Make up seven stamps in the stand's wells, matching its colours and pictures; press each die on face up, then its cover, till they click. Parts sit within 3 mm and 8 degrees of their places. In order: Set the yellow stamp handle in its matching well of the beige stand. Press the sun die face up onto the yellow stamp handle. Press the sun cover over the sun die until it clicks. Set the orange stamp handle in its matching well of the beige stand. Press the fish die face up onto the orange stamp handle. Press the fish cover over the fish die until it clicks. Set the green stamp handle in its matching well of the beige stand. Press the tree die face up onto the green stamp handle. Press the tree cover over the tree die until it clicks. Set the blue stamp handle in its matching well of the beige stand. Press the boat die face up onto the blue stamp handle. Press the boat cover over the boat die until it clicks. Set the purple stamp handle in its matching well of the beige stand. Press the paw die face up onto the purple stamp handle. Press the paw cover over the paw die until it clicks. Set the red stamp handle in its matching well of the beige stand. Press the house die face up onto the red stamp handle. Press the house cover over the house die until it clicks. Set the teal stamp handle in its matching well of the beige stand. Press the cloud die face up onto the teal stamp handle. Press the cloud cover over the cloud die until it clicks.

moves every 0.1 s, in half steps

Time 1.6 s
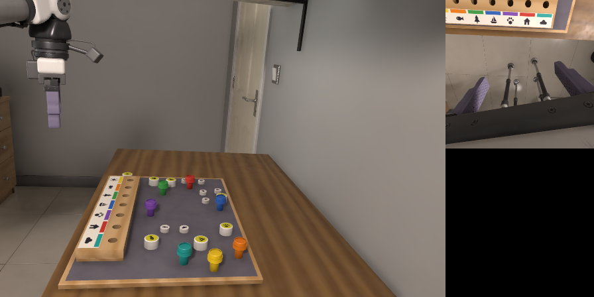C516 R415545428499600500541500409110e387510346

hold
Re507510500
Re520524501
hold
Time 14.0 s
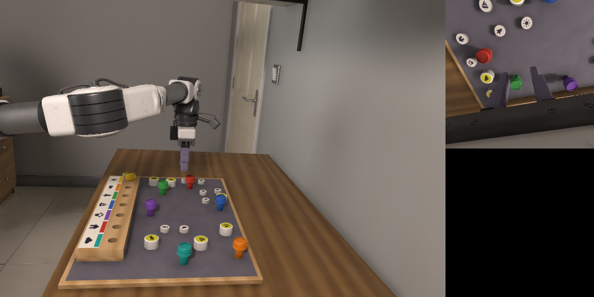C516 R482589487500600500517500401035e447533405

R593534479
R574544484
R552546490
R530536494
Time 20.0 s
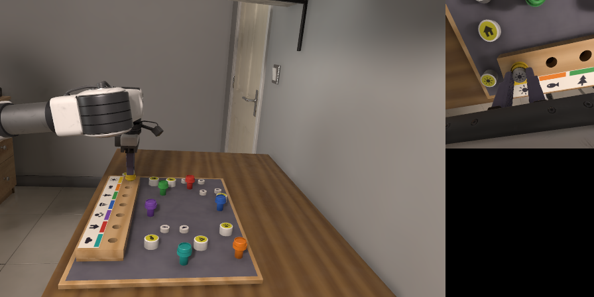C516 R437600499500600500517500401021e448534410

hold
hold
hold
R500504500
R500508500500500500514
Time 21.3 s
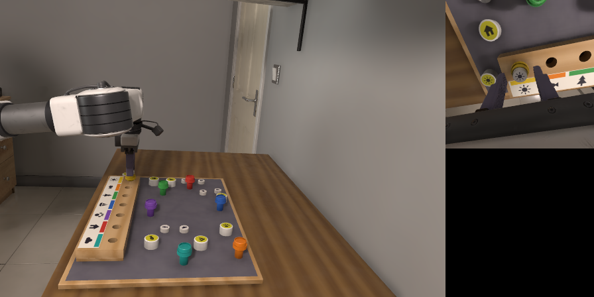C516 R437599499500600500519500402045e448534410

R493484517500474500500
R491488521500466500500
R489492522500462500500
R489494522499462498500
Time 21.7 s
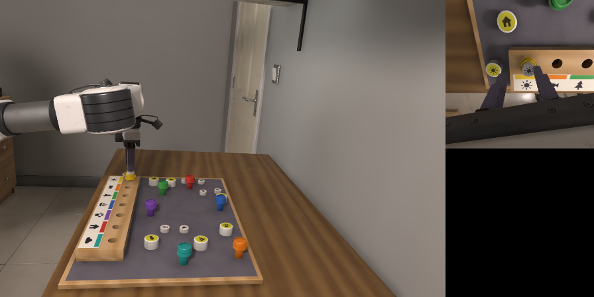C516 R435596503500600500540500408045e449533414

R489498522499464498500
R489500522500464500500
R487502524500462500500
R489502522500462500500
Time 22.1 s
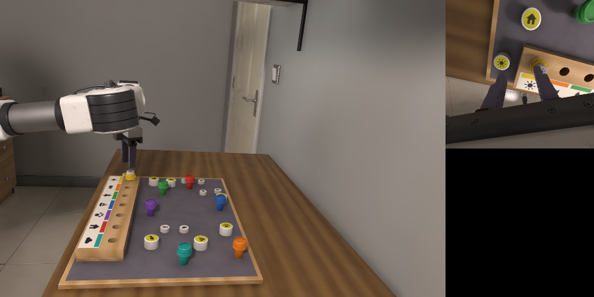C516 R433596508500600500562500422045e449534419

R489502522500462500500
R489504522500464500500
R489506522500464500500
R489510522500464500500
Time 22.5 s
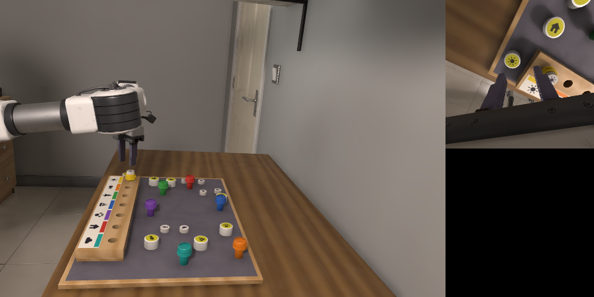C516 R431597512500600500581500441045e449536424

R491512519500468500500
R492514516500476500500
R496508508500486500500
hold
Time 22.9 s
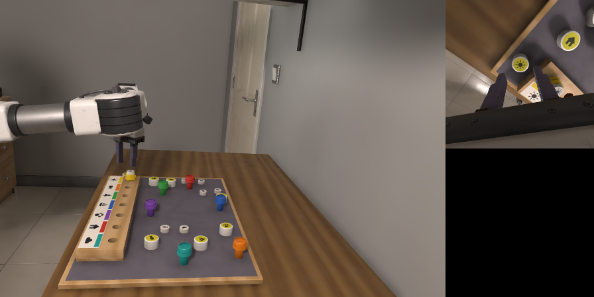C516 R429599515500600500590500456045e449538428

R500500500
hold
R500502500
R503512500
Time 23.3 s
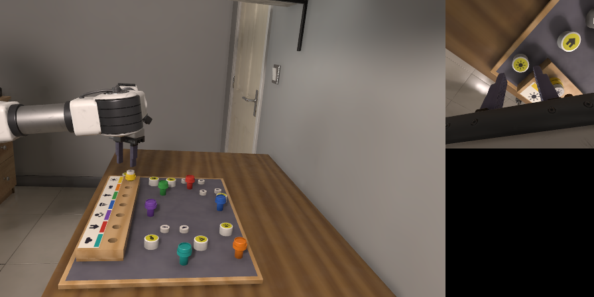C516 R429599515500600500590500457045e449538428

R506524501
R506542501
R503552500
R500546500
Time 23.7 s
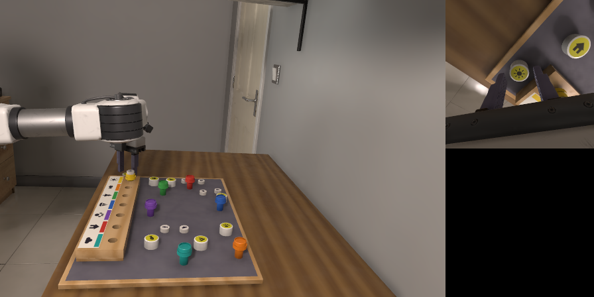C516 R430608516500600500590500457045e450542428

R500530500
R499514498
hold
hold
R501500502502500499460
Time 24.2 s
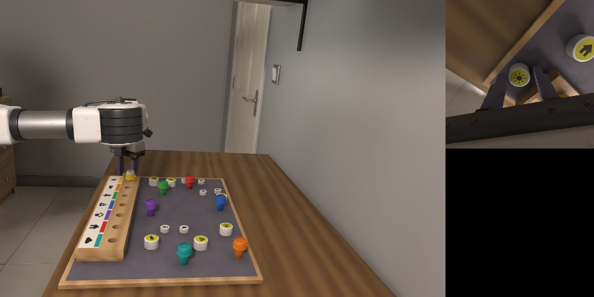C516 R430611515500600500590500457045e450543428

R501500502500500500460
R500500500500500500460
hold
R500500500500500500467
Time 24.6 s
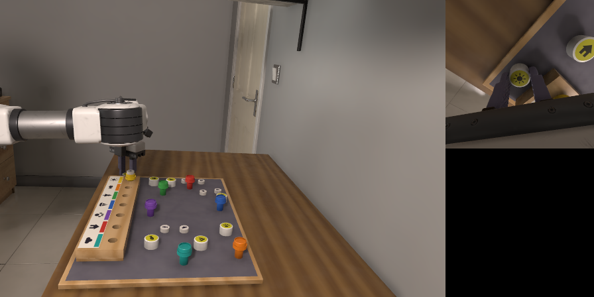C516 R430611516500600500590500457032e450543428

hold
R500498500
R500488500
R502472499
R503446493
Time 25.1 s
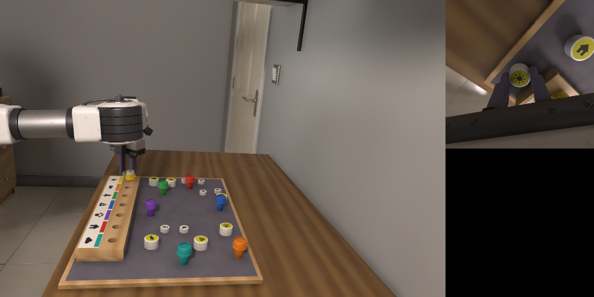C516 R430609516500600500590500457032e450542428

R504426485
R515424465
R524438447
R528464436
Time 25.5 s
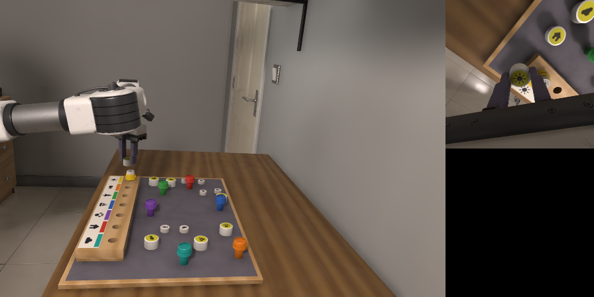C516 R433594509500600500590500457032e449535420

R526488440
R521500453
R514502471
hold
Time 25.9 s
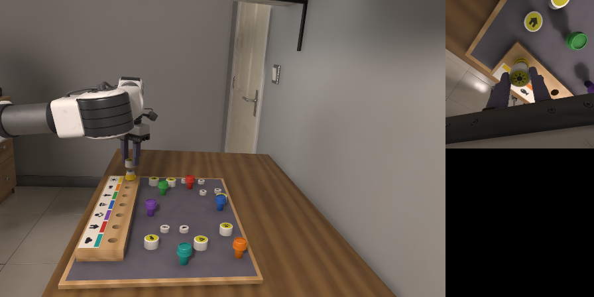C516 R437593499500600500590501457032e448535410

R502500496
R500500500
hold
R500502500
R500514500
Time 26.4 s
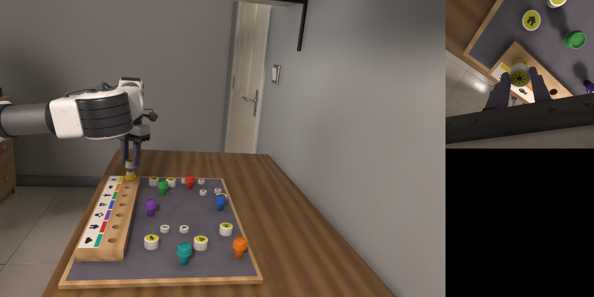C516 R437593499500600500590500457032e448535409

R499524498
R499526498
R500520500
R500514500
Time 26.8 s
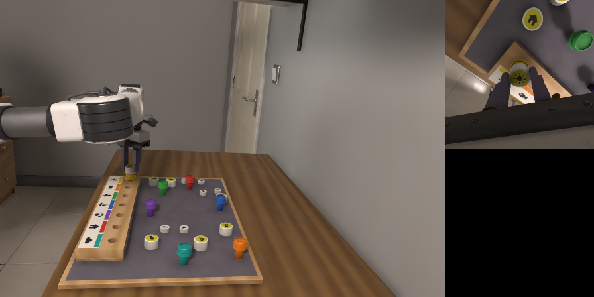C516 R437598498500600500590500457032e449537409

R500512500
R500516500
R500520500
R500522500
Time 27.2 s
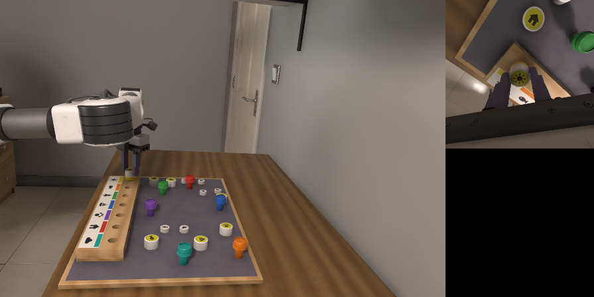C516 R437600499500600500590500457032e449538409

R500524500
R500526500
R500524500
R500514500
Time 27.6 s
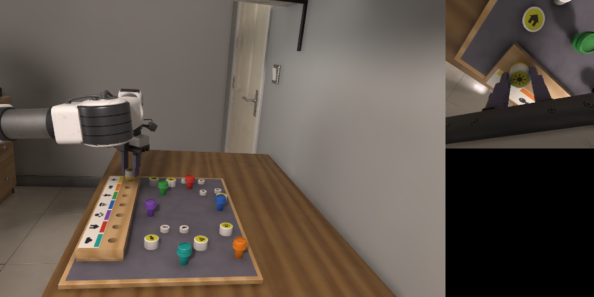C516 R437601499500600501590500456032e449539409

R500504500
R500496500
R499490498
R500488500
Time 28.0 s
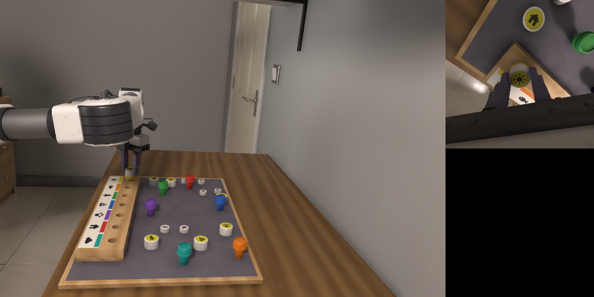C516 R437600498500600500590500457032e449538409

hold
hold
hold
R500506500
R500512500500500500513
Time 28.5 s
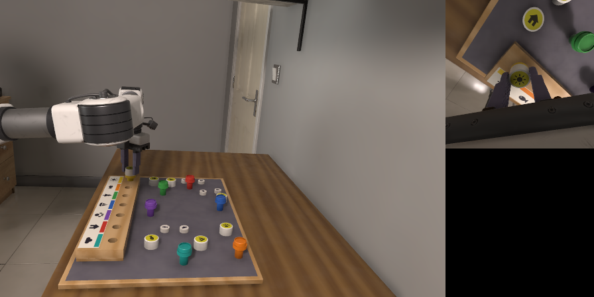C516 R437600499500600500590500457032e449538410

hold
R500504500
hold
hold
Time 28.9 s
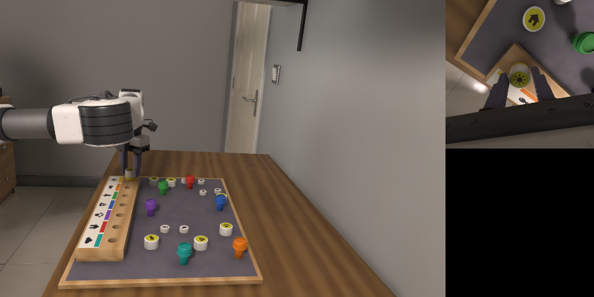C516 R437601499500600500590500457038e449539410

hold
R500498500
R500484500
R504470495499502498500
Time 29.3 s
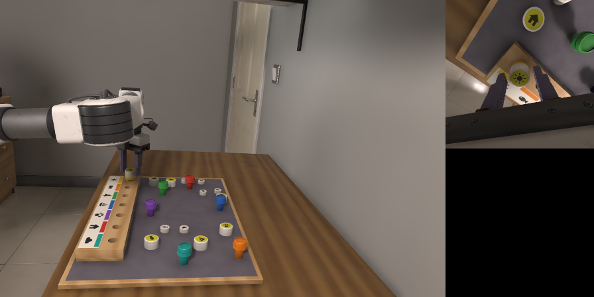C516 R437599499500600500590500457045e449538410

R528468473500510500500
R554476448500518500500
R574488431500524500500
R581496424500524500500
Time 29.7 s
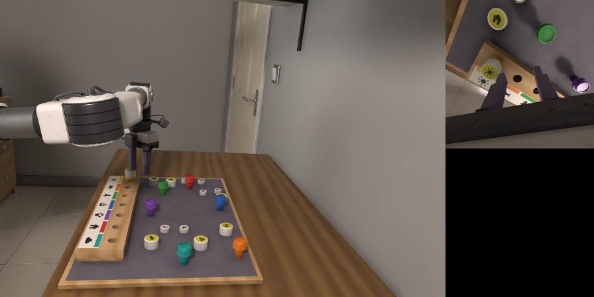C516 R446595490500600500585500447045e447536400

R584502421500526500500
R583504420500528500500
R583504420500528500500
R584504421499526498500
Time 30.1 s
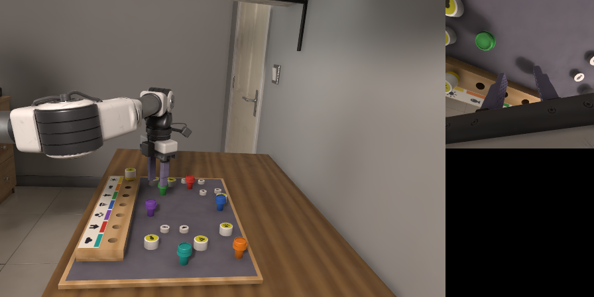C516 R465596471500600500572501430045e442537385

R584504421499526498500
R584504421499526498500
R583504420500528500500e482514461
R583504420500528500500
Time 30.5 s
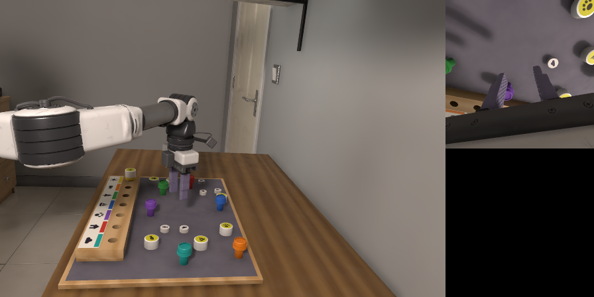C516 R481596454500600500557501418045e438538377

R583504420500528500500
R584504421499526498500
R584504421499526498500
R584504421499526498500
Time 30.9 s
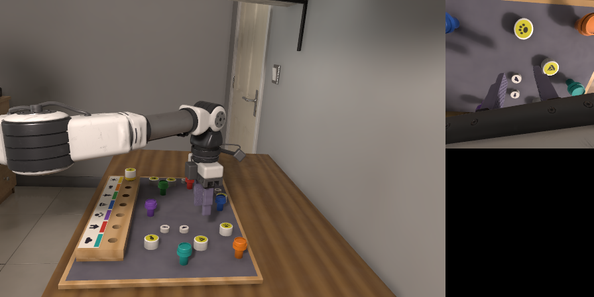C516 R498597438500600500540500409045e436540373

R583504420499528498500
R581504421499528498500
R574504428500524500500
R565502439500520500500
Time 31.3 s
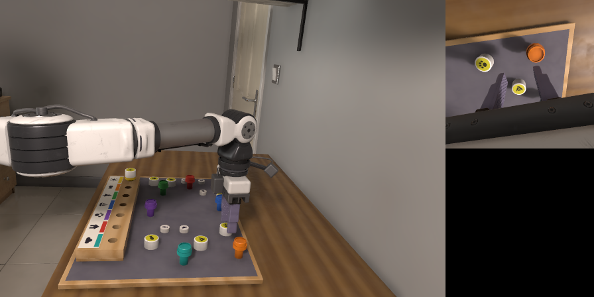C516 R514598422499600500523500403045e437541374

R548502457499514498500
R530502474499510498500
R515500490
R503500498
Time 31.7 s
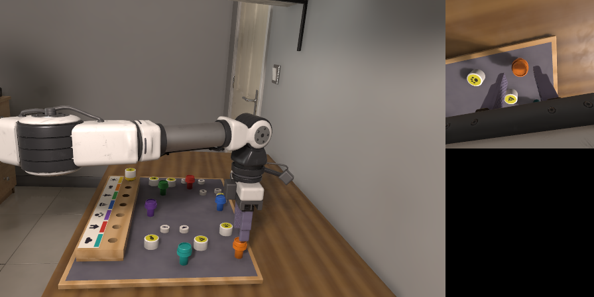C516 R519598417500600500517500401045e439541377

hold
hold
R502508499
R502518499
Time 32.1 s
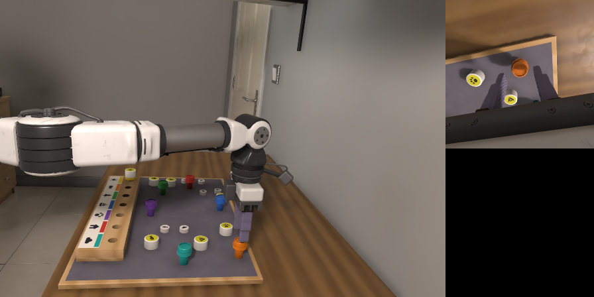C516 R519600417500600500517500401045e439541377

R502532499
R500540500
R499534498
R500522500
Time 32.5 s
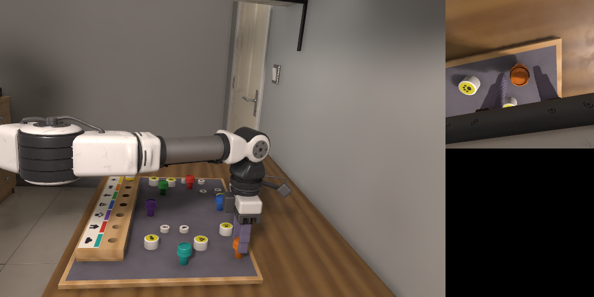C516 R519606416500600500517500401045e439545377

R500510500
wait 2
R500500500500500500460
R500500500500500500460
R500500500500500500460
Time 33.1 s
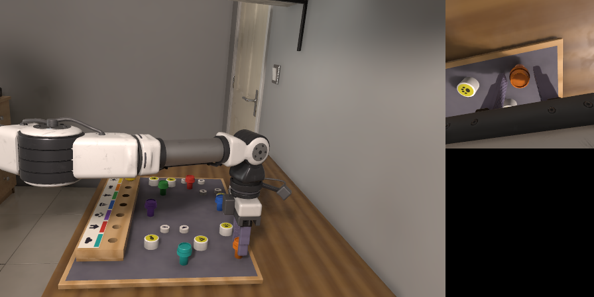C516 R519607417500600500517500401045e439546376

hold
R500500500500500500465
hold
R500496500
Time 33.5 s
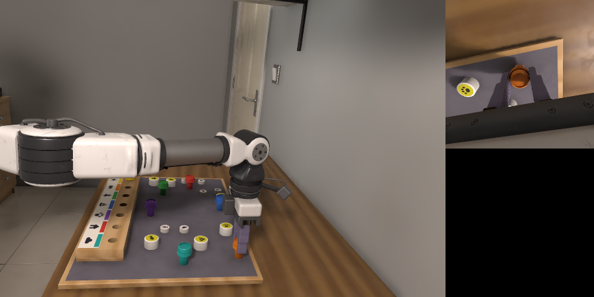C516 R519607417500600500517500401030e439546376

R498482501
R495462503
R480436517
R461422532
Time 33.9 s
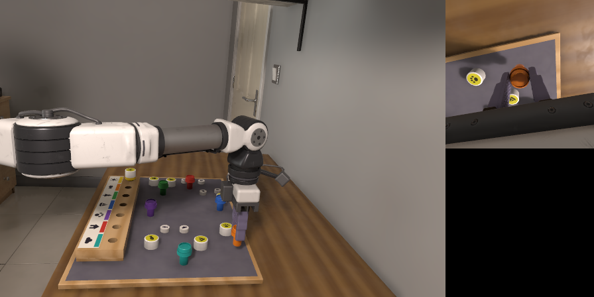C516 R517598419500600500517500401030e438542376

R438430551
R420450564
R410474571501500502500
R408488575
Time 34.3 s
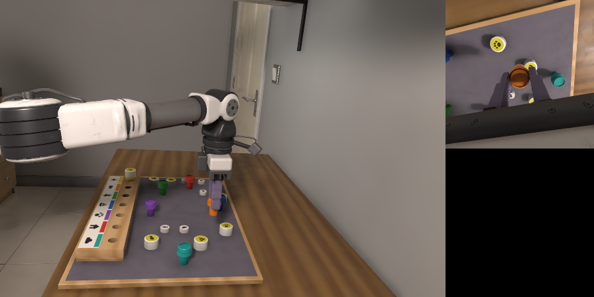C516 R503589430501600499517499401030e435535372

R407500576
R406502579
R406502579
R406500579
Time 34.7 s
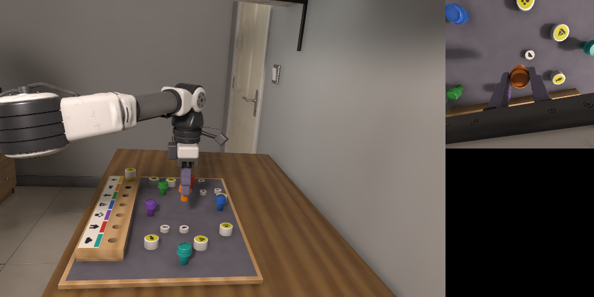C516 R482589448501600499517499401030e434533372

R405500577
R405502577
R407502576
R408500577501500502500
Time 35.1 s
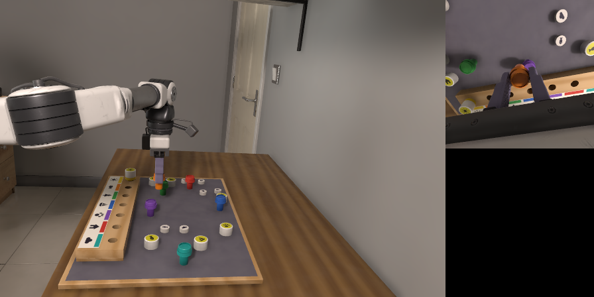C516 R463589464501600499517499401030e437531377

R407500576
R408500575
R415500570
R425500560
